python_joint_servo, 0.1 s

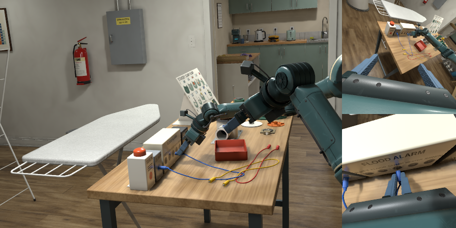R joints 50 49 -48 68 -135 55 29, 649 -449 904, 61 -15 -78, -23 -97 1, 11. L joints 50 48 -22 126 -93 76 17, 434 118 1173, 40 -74 -54, -76 -60 26, 110. Torso joints 430. Base. Camera 521 1094 1415, 10 -97 -22, -99 -8 -7
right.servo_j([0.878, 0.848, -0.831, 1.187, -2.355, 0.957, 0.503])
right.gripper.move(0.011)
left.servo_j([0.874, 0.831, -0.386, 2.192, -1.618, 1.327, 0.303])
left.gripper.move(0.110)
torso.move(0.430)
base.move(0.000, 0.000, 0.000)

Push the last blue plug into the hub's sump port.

right.servo_j([0.883, 0.841, -0.831, 1.172, -2.357, 0.949, 0.498])
right.gripper.move(0.000)
left.servo_j([0.874, 0.831, -0.387, 2.191, -1.619, 1.327, 0.302])
